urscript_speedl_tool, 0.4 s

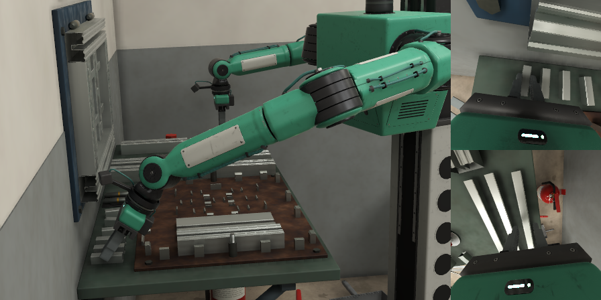R -30 517 2281, 0 100 0, -8 0 100, 31. L -267 546 1267, -58 81 -2, -4 -1 100, 18. Base. Camera 563, -1 26 97, 100 4 0

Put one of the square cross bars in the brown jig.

speedl(in_tool([-0.012, 0.001, 0.079, 0.03, 0.01, 0.00]), a=5) # right
rq_move(183) # right
speedl(in_tool([0.000, 0.000, 0.000, 0.00, 0.00, 0.00]), a=5) # left
rq_move(233) # left
set_base([0.000, 0.000, 0.000])
